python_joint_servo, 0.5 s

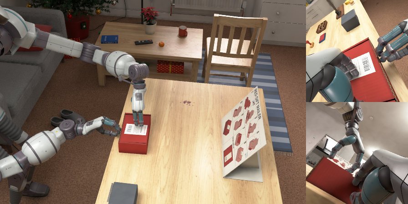R joints 31 23 -46 111 -73 -47 86, 675 -13 818, 86 4 -50, 50 3 87, 18, tips 21 39 153, 30 77 155, 6 77 154. L joints 80 29 -51 86 71 -79 -35, 780 64 871, 0 14 -99, -23 96 14, 68, tips 21 -14 153, 29 -101 155, 6 -103 154. Torso joints 451. Base. Camera 1028 -1320 2161, -9 76 -64, 99 13 2
right.servo_j([0.542, 0.406, -0.802, 1.944, -1.273, -0.818, 1.506])
right.gripper.move(0.018)
right.move_thumb(0.021, 0.039, 0.153)
right.move_index(0.030, 0.077, 0.155)
right.move_middle(0.006, 0.077, 0.154)
left.servo_j([1.399, 0.500, -0.896, 1.500, 1.244, -1.385, -0.604])
left.gripper.move(0.068)
left.move_thumb(0.021, -0.014, 0.153)
left.move_index(0.029, -0.101, 0.155)
left.move_middle(0.006, -0.103, 0.154)
torso.move(0.451)
base.move(0.000, 0.000, 0.000)

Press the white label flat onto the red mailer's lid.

right.servo_j([0.543, 0.405, -0.802, 1.944, -1.272, -0.818, 1.505])
left.servo_j([1.330, 0.570, -0.899, 1.697, 1.195, -1.369, -0.508])
left.move_thumb(0.021, -0.014, 0.154)
left.move_index(0.030, -0.102, 0.155)
left.move_middle(0.006, -0.103, 0.155)
